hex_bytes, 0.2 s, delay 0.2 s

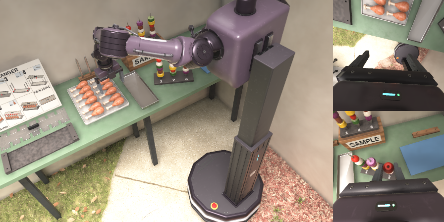R 50 1007 1322, -25 71 66, 94 0 35, 30. L -331 952 1000, 0 100 0, 78 0 63, 110. Base. Camera 1245, -5 76 65, 100 7 0

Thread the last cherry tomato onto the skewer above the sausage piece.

81C804838800800800C7C800800800800800800000800800800
